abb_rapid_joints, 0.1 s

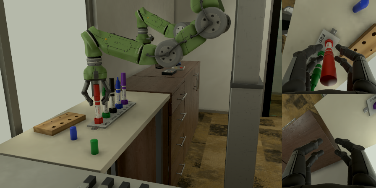R joints 23 -25 90 49 117 151 34, 442 -351 204, 0 0 -100, 50 87 0, 31, tips 19 -24 147, 18 24 146, -18 23 147, -18 -23 146. L joints 3 -25 67 64 51 -136 -102, 452 217 103, 0 0 -100, 87 50 0, 33, tips 19 24 147, 18 -24 147, -18 -24 146, -18 24 146. Torso joints 789. Base. Camera -64 1125 398, 32 -91 -25, -94 -33 -2
T_ROB_R: MoveAbsJ [22.9,-24.8,90.3,48.6,117.2,150.9,34.3], vmax, fine, tool0;
T_ROB_R: g_MoveTo 31.4;
T_ROB_R: Set_thumb [18.6,-23.8,146.8];
T_ROB_R: Set_index [18.4,23.6,146.5];
T_ROB_R: Set_middle [-18.4,23.5,146.5];
T_ROB_R: Set_ring [-18.4,-23.2,146.5];
T_ROB_L: MoveAbsJ [3.1,-24.6,66.8,64.5,51.2,-136.1,-102.2], vmax, fine, tool0;
T_ROB_L: g_MoveTo 32.8;
T_ROB_L: Set_thumb [18.7,24.4,147.0];
T_ROB_L: Set_index [18.4,-24.5,146.6];
T_ROB_L: Set_middle [-18.4,-24.1,146.2];
T_ROB_L: Set_ring [-18.4,23.9,146.3];
Set_torso [788.6];
Set_base [0.0,0.0,0.0];

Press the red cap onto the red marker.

T_ROB_R: g_MoveTo 31.3;
T_ROB_R: Set_thumb [18.6,-23.2,146.1];
T_ROB_R: Set_index [18.4,23.9,146.5];
T_ROB_R: Set_middle [-18.4,23.2,146.6];
T_ROB_R: Set_ring [-18.4,-23.5,146.5];
T_ROB_L: MoveAbsJ [3.1,-23.8,62.7,65.5,48.0,-131.5,-105.3], vmax, fine, tool0;
T_ROB_L: g_MoveTo 32.7;
T_ROB_L: Set_index [18.4,-24.9,146.6];
T_ROB_L: Set_middle [-18.4,-23.9,146.3];
T_ROB_L: Set_ring [-18.4,23.6,146.3];
Set_base [-0.1,-0.1,0.0];
